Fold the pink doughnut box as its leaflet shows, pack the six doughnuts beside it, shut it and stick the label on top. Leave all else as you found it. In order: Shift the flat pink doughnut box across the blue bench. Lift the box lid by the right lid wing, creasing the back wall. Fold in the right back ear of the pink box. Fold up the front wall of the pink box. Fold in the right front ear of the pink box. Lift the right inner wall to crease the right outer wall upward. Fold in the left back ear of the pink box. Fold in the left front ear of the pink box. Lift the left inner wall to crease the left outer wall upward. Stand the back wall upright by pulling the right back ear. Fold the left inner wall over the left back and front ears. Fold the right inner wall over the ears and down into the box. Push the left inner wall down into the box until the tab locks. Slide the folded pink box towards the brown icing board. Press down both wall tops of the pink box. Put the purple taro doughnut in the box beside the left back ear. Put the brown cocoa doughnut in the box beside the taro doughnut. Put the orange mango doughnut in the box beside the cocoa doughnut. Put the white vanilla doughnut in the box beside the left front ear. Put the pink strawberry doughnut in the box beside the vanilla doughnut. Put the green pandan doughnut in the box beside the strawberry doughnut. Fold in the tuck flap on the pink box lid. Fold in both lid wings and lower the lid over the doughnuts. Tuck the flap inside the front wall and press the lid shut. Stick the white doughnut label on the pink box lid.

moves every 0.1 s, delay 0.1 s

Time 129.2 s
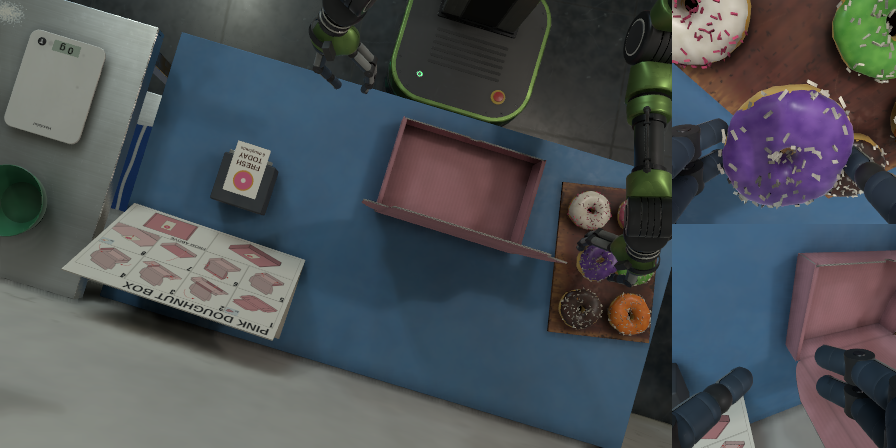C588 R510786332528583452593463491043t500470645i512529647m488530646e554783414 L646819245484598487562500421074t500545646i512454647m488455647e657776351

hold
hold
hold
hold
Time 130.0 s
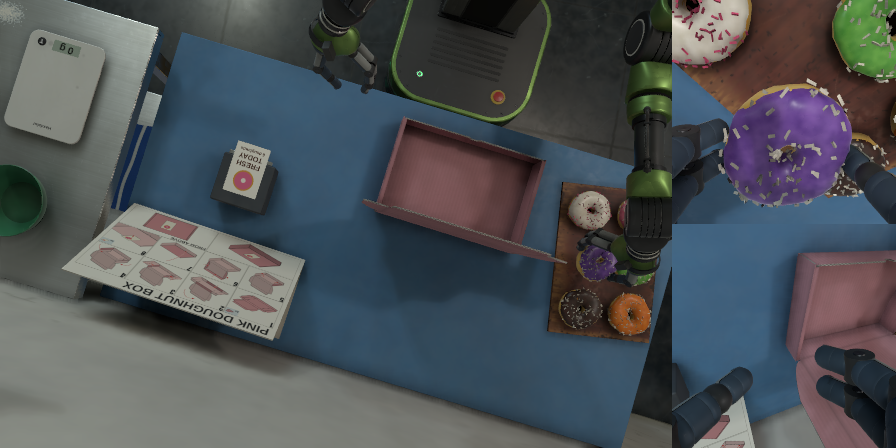C588 R510786332528583452593463491043t500470645i512529647m488529646e554783414 L646819245484598488562500421074t500545646i512454647m488455647e657776351

hold
L488496519500506500500
L474493536500513500500
L458492546500515500500
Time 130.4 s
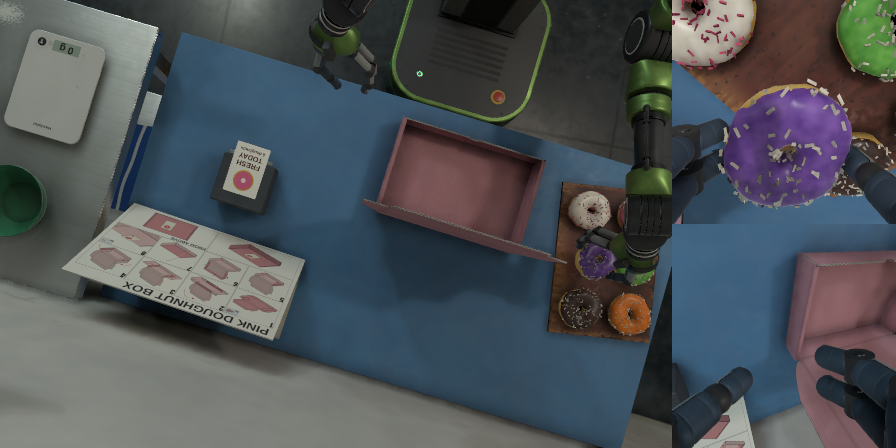C588 R510786332528583452593463490043t500470645i512529647m488529646e554783414 L646819246484598488561500420074t500545646i512454647m488455647e657776352

L448492543500514500500
L438494535500509500500
L430496527
L424498520500502501500
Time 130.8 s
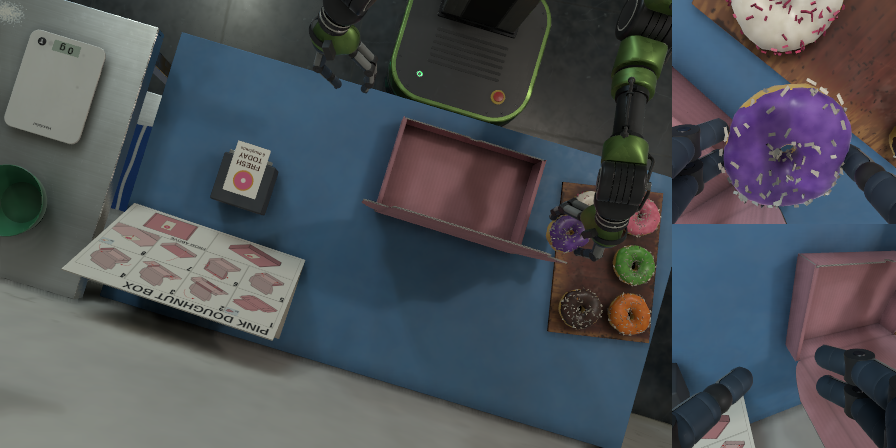C588 R510785333528583452593463491043t500470645i512529647m488529646e554783414 L629816260482598490547500412074t500545646i512454647m488455647e655779362

L423500517
L430505514
L442512512
L463524509
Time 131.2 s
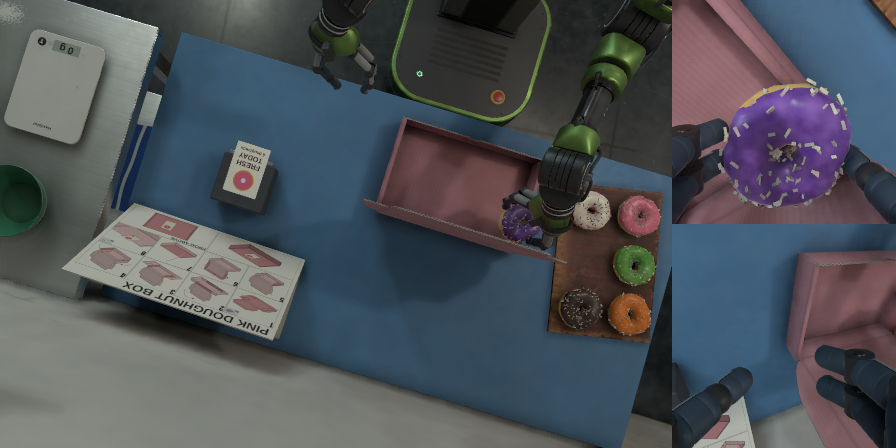C588 R510786332528583452593463490043t500470645i512529647m488529646e554783414 L601817266482598490546500411074t500545646i512454647m488455647e648778360

L481535505
L494541502
L499542501
L501535501
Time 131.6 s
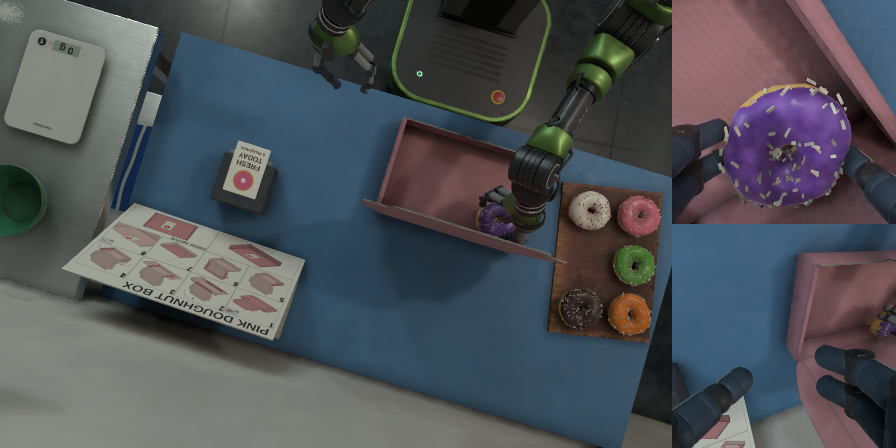C588 R510786332528583452593463491043t500470645i512529647m488529646e554783414 L593829267482598491546500411074t500545646i512454647m488455647e644777360

L502527501
L501515501t500501500i500499500m500499500
L501507501t500507500i500494500m500493500
Lt500510500i500491500m500490500
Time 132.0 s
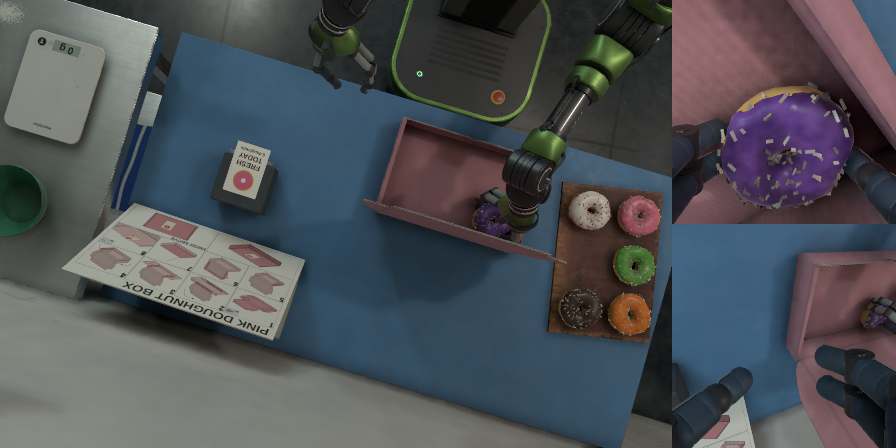C588 R510786332528583452593463491043t500470645i512529647m488530646e554783414 L594838267481598491546500411077t500547646i512453647m488454647e645777360

Lt500509500i500493500m500492500
Lt500506500i500495500m500495500
L501496501t500502500i500498500m500498500
L501482501
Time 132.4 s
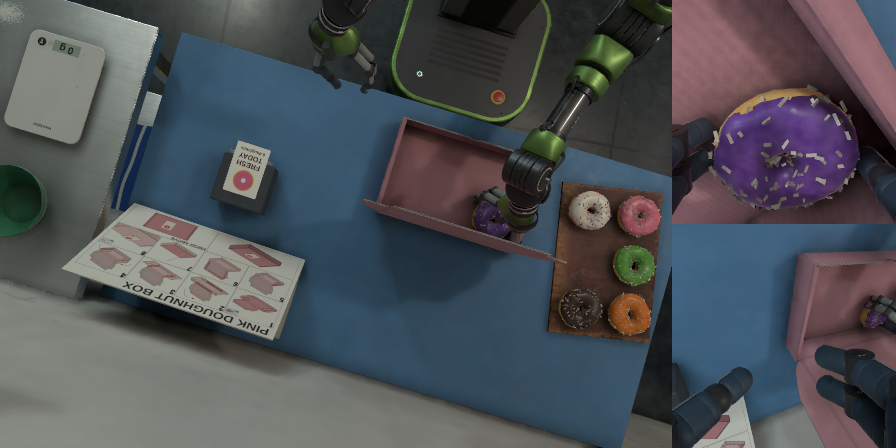C588 R510786332528583452593463491043t500470645i512529647m488529646e554783414 L594838267481598491546500411096t500557646i512444647m488445647e645777360

L501465501
L502454500
L507452499
L521461496
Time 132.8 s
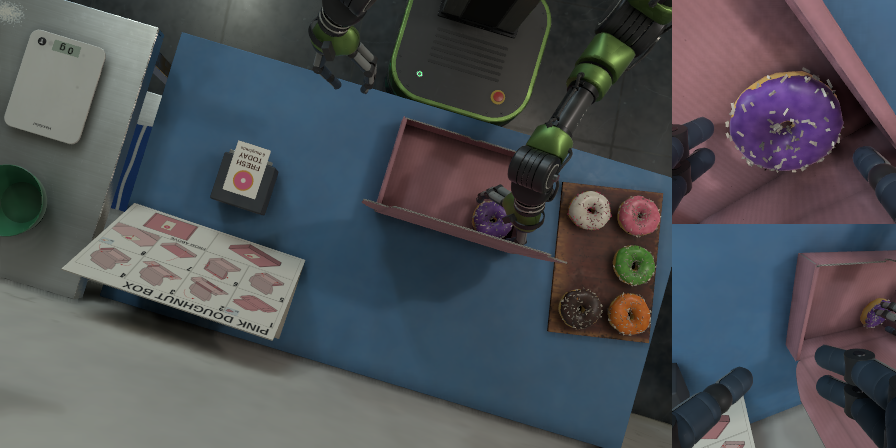C588 R510786332528583452593463491043t500470645i512529647m488529646e554783414 L594827267481598490546500411096t500557646i512444647m488444647e645777360

L538471493t500502500i500498500m500497500
L556483490
L567490488500499500500
L573495486
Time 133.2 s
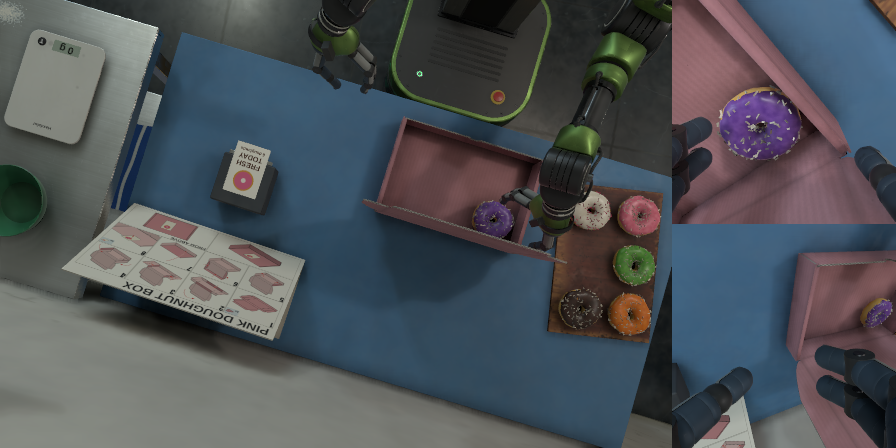C588 R510786332528583452593463491043t500470645i512529647m488529646e554783414 L607817265481598491546500411099t500559646i512443647m488442647e648778361

L573497484t500503500i500496500m500497500
L566499477
L557502469500499499500
L545505457
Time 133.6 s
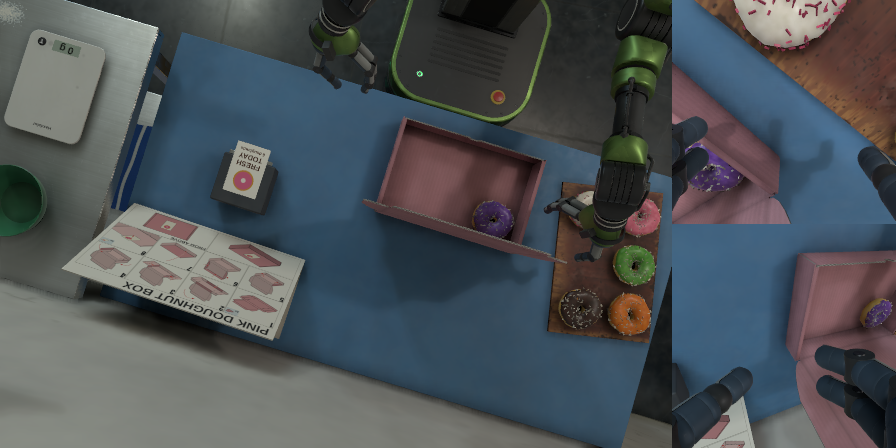C588 R510786333528583452593463491043t500470645i512529647m488529646e554783414 L631817259481598490546500411104t500561646i512440647m488440647e655779362

L534507446
L525509437
L518510431
L515511428
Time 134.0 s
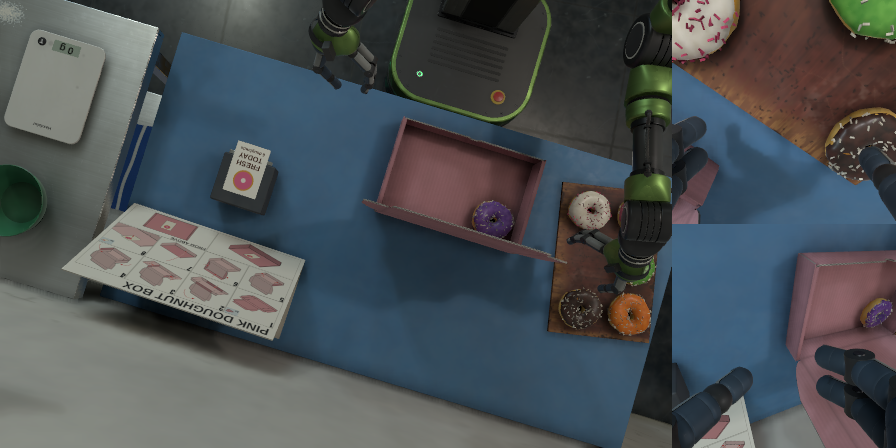C588 R510786332528583452593463490043t500470645i512529647m488529646e554783414 L641819243482598491547501412105t500561646i512439647m488439647e657775349

L513511431
L509507452
hold
L500500494
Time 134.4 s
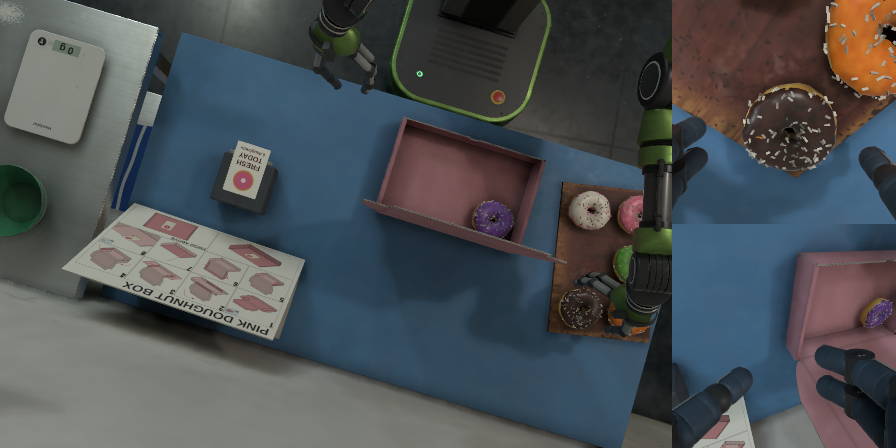C588 R510786332528583452593463490043t500470645i512529647m488529646e554783414 L647823220482598491547501412105t500562646i512439647m488439647e657762327

L499498500
hold
hold
hold
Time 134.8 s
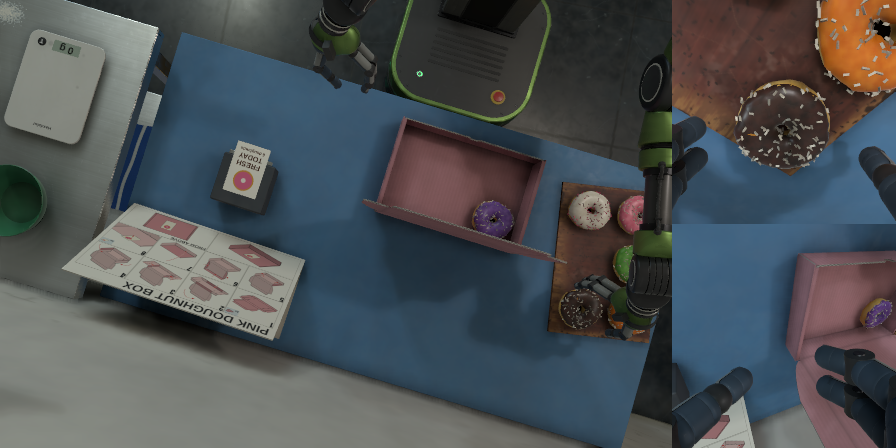C588 R510785333528583452593463491043t500470645i512529647m488529646e554783414 L647823219482598490547500412105t500562646i512439647m488439647e657761326

hold
L500500500
hold
hold
L500499501
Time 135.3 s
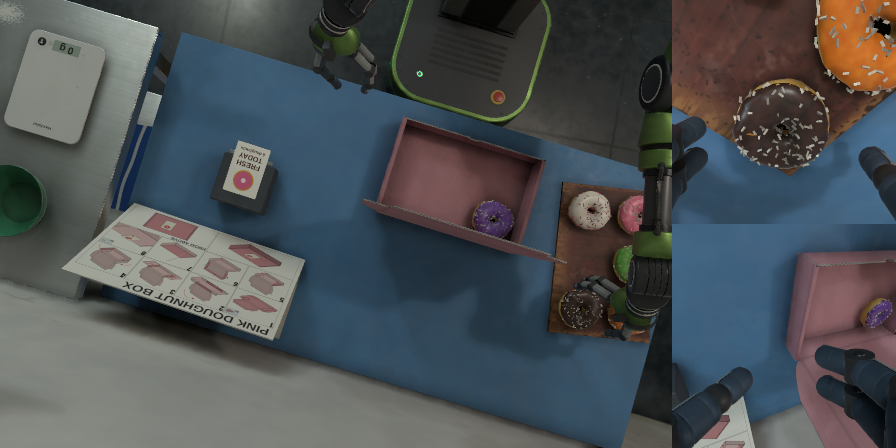C588 R510786332528583452593463491043t500470645i512529647m488529646e554783414 L647823218482598490547500412105t500562646i512439647m488439647e657761325

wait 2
L493515498
L488530496t500498500i500503500m500503500
L488537496i500501500m500501500
L493531498i500502500m500501500
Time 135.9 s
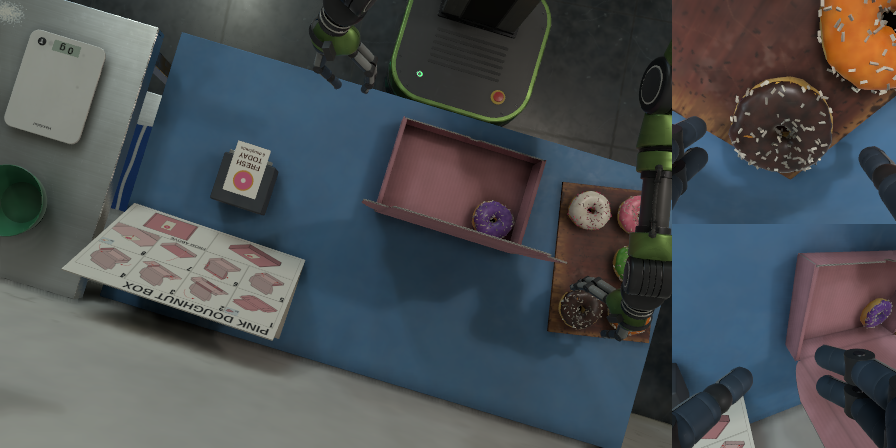C588 R511785333528583452593464491043t500470645i512529647m488529646e554783414 L645828218482598491547500412104t500561646i512440647m488440647e656759324

L498520500t500498500
Lm500501500
Lm500500499
Lt500498500i500501500m500501500
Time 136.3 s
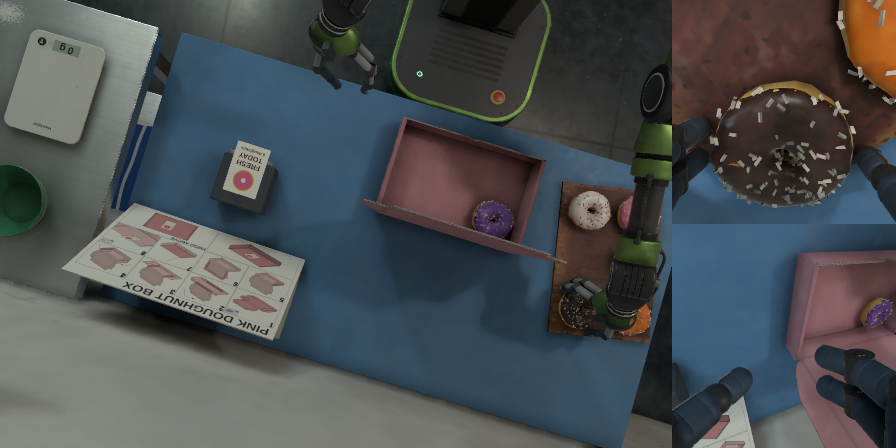C588 R510786332528583452593463491043t500470645i512529647m488530646e554783414 L643837217482598491547500412101t500559646i512441647m488441647e655756320

Lt500493500i500506500m500506500
Lt500489500i500511500m500512500
Lt500489500i500511500m500511500
Lt500490500i500511500m500511500
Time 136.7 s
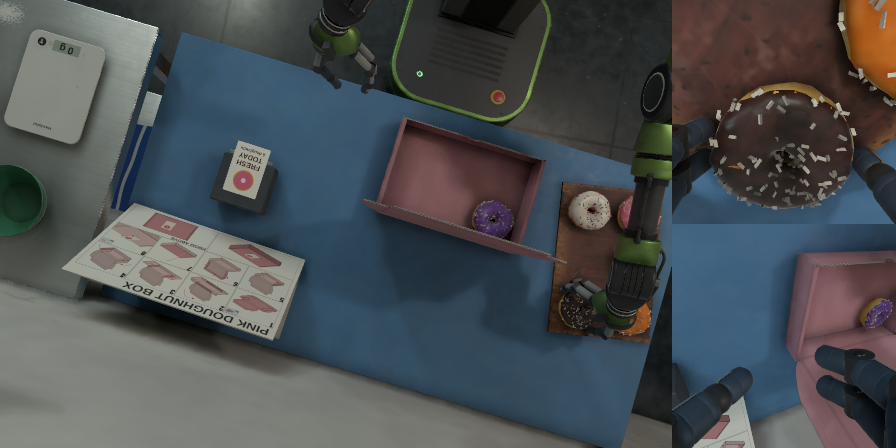C588 R510786332528583452593463491043t500470645i512529647m488529646e554783414 L643837217482598490547500412093t500554646i512445647m488444647e655756320

Lt500496500i500504500m500505500
Lt500495500i500504500m500505500
Li500504500m500505500
hold
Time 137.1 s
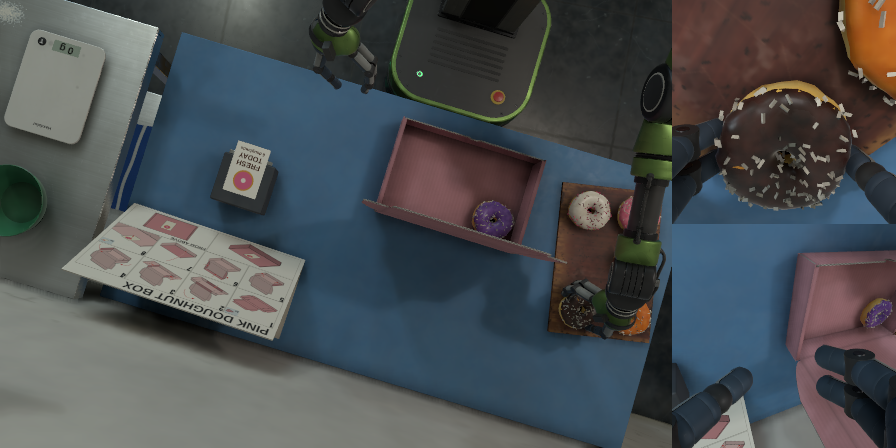C588 R510786332528583452593463491043t500470645i512529647m488529646e554783414 L643837217482598490547500412075t500546646i512453647m488454647e655756320

Li500504500
Lt500498500i500501500m500501500
Lm500501500
L500498502
L500493501m500502500
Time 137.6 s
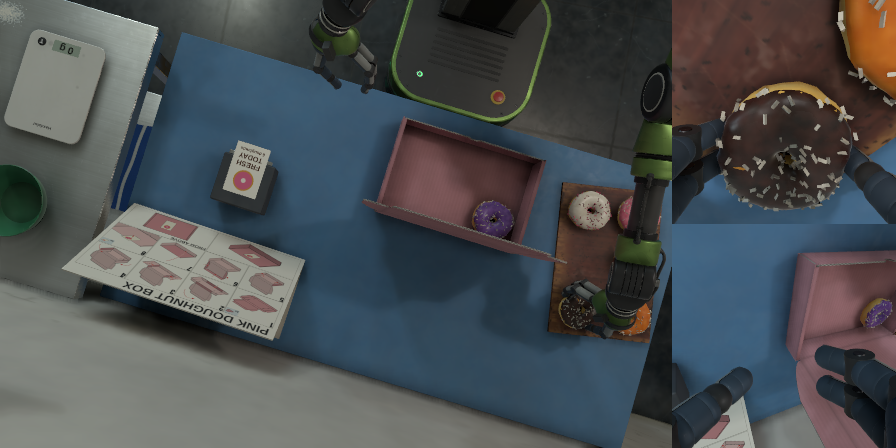C588 R510786332528583452593463491043t500470645i512529647m488529646e554783414 L643837217482598490547500412073t500545646i512455647m488455647e655756320

L500486501
L500475501
L501466502
L500459502
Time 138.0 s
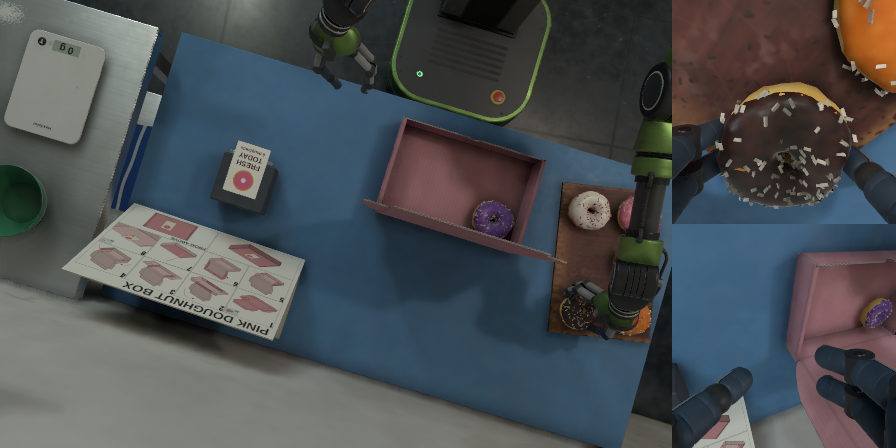C588 R510786332528583452593463491043t500470645i512529647m488529646e554783414 L643833216482598490547500412073t500545646i512455647m488455647e655757321

L500458501
L500470501
L500484501
hold
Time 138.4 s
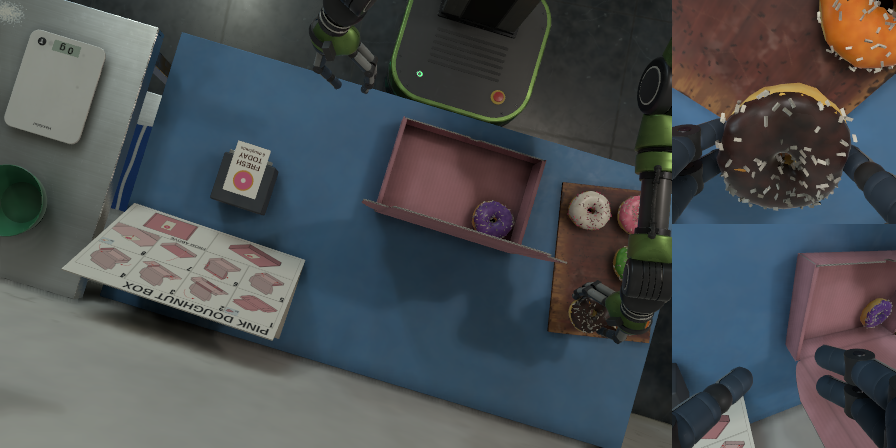C588 R510786332528583452593463491043t500470645i512529647m488529646e554783414 L643820217482598490547500412073t500545646i512455647m488455647e655759324

hold
hold
hold
hold
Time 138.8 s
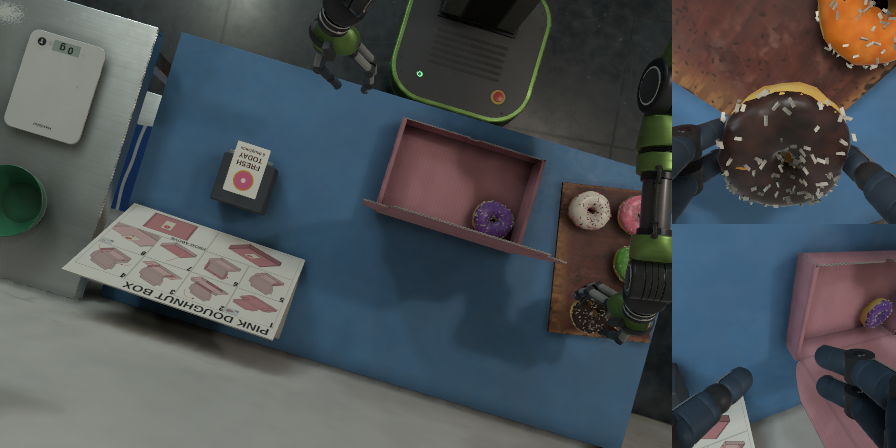C588 R510786332528583452593463491043t500470645i512529647m488529646e554783414 L643819217482598490547500412073t500545646i512455647m488455647e655759324

L501498502
hold
L501498502
hold
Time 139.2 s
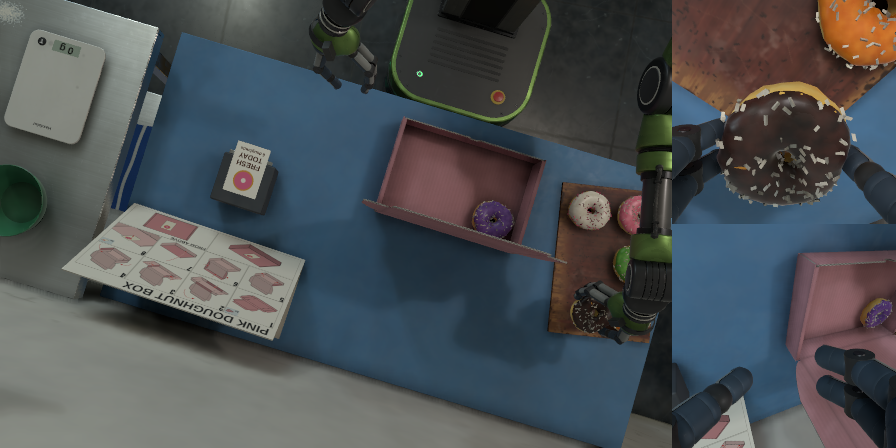C588 R510786332528583452593463491043t500470645i512529647m488529646e554783414 L643819217482598490547500412073t500545646i512455647m488455647e655759324

hold
hold
hold
hold
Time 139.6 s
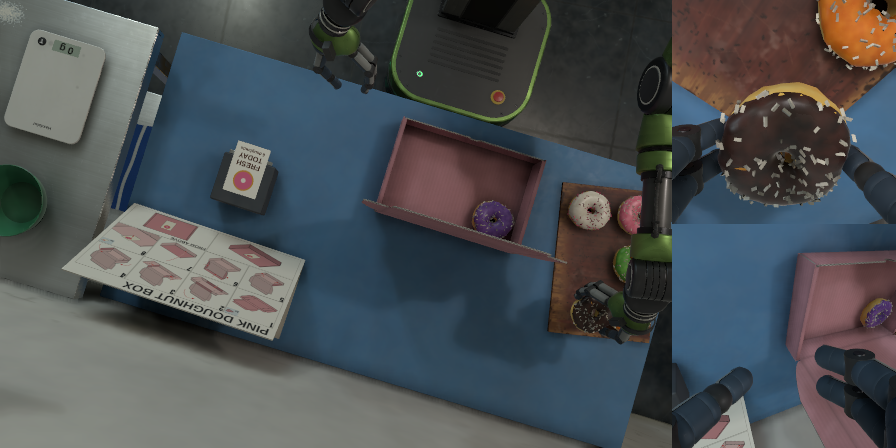C588 R510786332528583452593463491043t500470645i512529647m488530646e554783414 L643819217482598490547500412073t500545646i512455647m488455647e655760324

hold
hold
hold
hold
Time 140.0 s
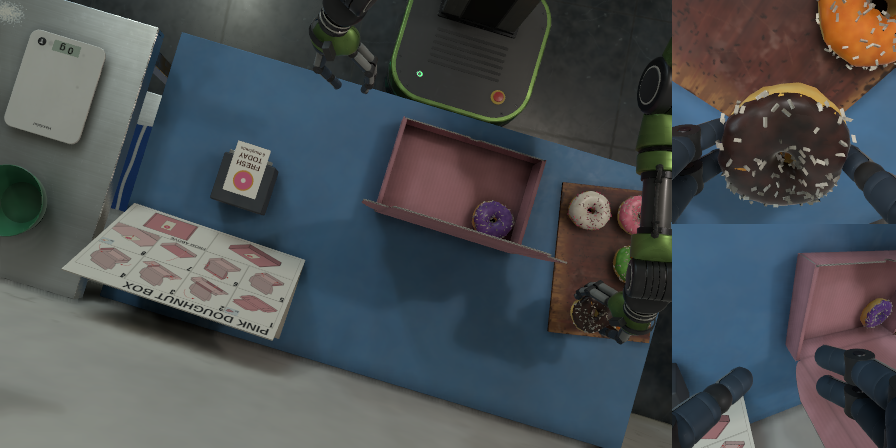C588 R510786332528583452593463491043t500470645i512529647m488529646e554783414 L643819217482598490547500412073t500545646i512455647m488455647e655760324

hold
hold
L498497529
L495495556
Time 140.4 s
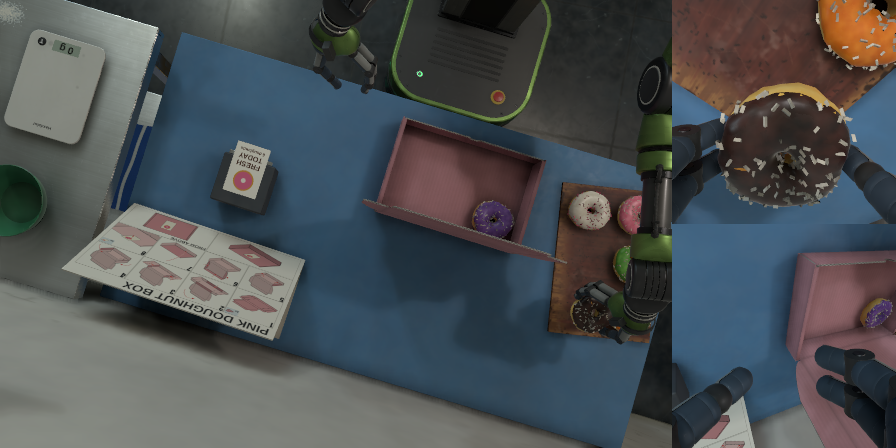C588 R510786332528583452593463491043t500470645i512529647m488529646e554783414 L643819217482598490547500412073t500545646i512455647m488455647e655760324

L493495580
L491493585
L485494581
L476496573
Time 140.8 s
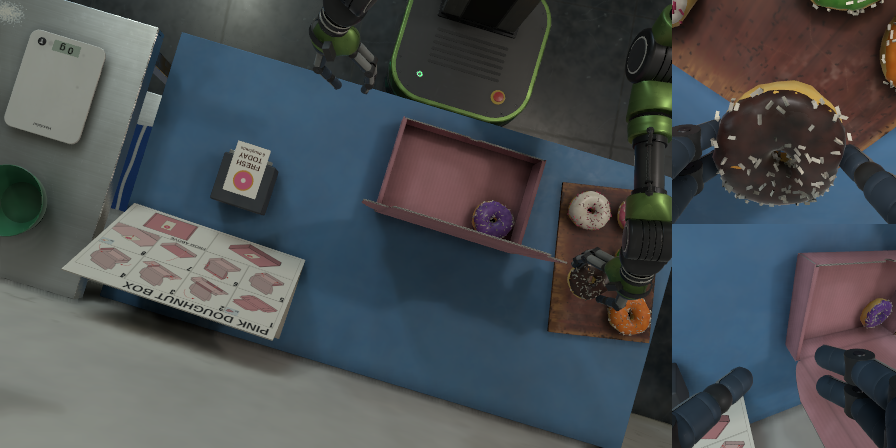C588 R511785332528583452593463491043t500470645i512529647m488529646e554783414 L641817238482598490547499412073t500545646i512455647m488455647e656773344

L461497559
L447497547
L434497535
L425498528
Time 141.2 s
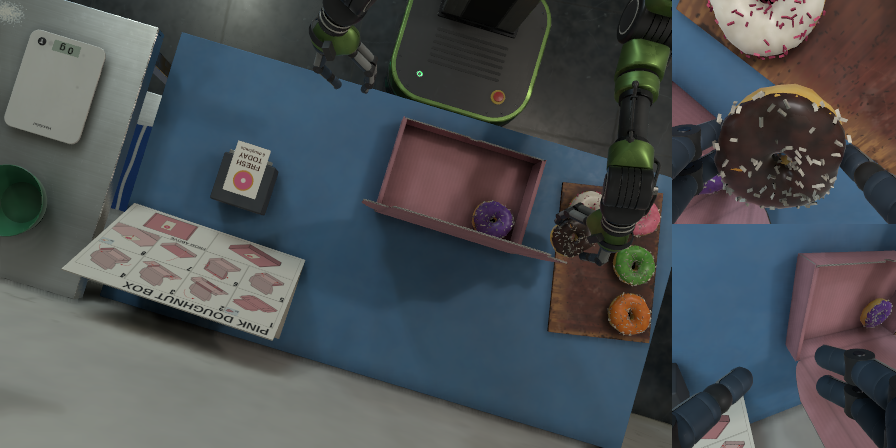C588 R510786332528583452593463490043t500470645i512529647m488529646e554783414 L629816259482598490547499412073t500545646i512455647m488455647e655779362

L420499523
L417499521
L417499520
L419500521
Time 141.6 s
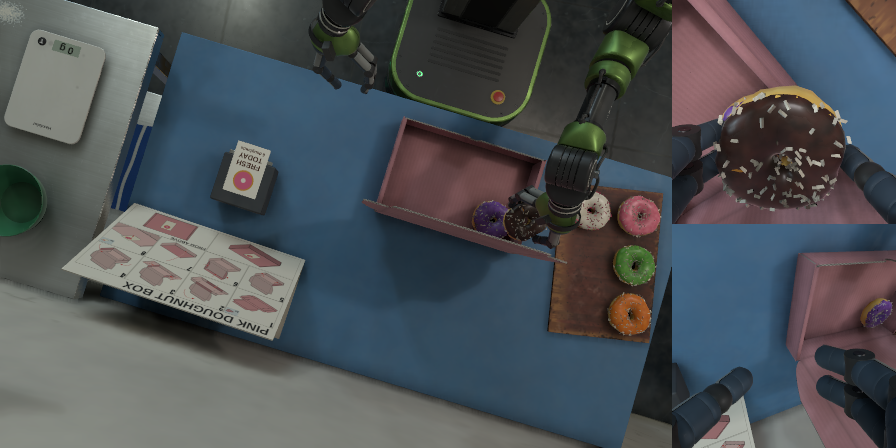C588 R510786332528583452593464490043t500470645i512529647m488529646e554783414 L603816267482598490547499412073t500545646i512455647m488455647e648778361

L425504519
L436510517
L457522511
L477533507
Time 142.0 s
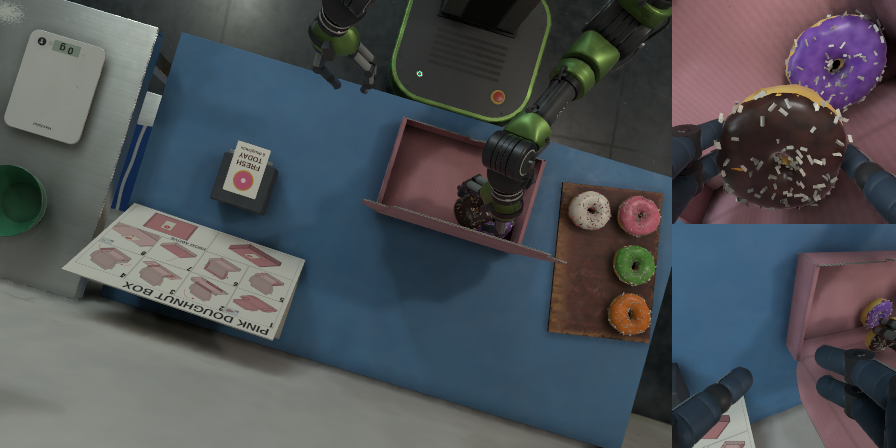C588 R510786332528583452593463490043t500470645i512529647m488529646e554783414 L579817272482598490547500412073t500545646i512455647m488455647e636774357

L493542503
L499544502
L501538501
L501528501
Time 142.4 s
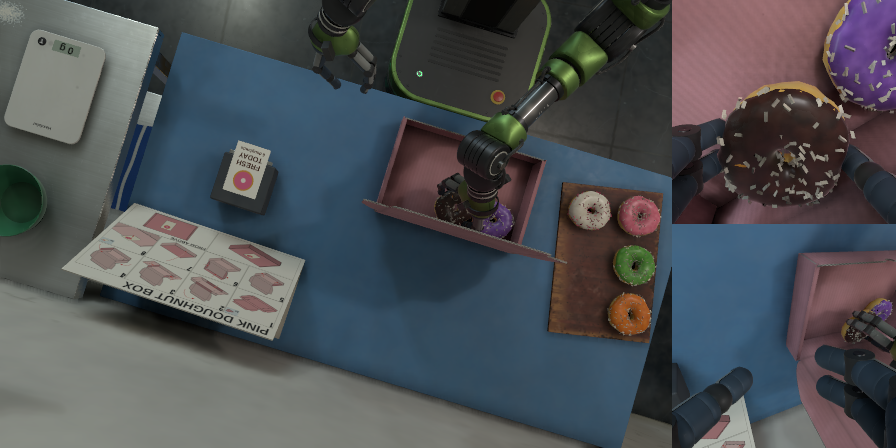C588 R510786332528583452593463491043t500470645i512529647m488529646e554783414 L571830274482598490547500412073t500545646i512455647m488455647e633773357

L501516501t500501500i500499500m500499500
Lt500507500i500494500m500494500
Lt500510500i500491500m500491500
Lt500509500i500492500m500492500
